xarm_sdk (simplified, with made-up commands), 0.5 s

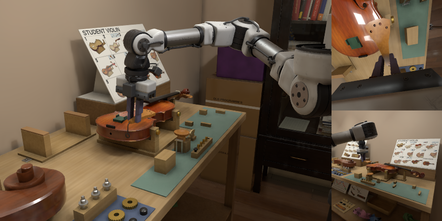R 728 -8 147, 9 -1 -100, -99 14 -9, 16. Base. Camera 336 758 464, 33 -88 -33, -94 -35 0
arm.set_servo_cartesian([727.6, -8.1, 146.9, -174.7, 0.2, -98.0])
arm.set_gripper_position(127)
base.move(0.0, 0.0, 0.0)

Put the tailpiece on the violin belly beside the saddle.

arm.set_servo_cartesian([812.6, -38.9, 138.7, -170.4, 0.0, -98.1])
arm.set_gripper_position(0)
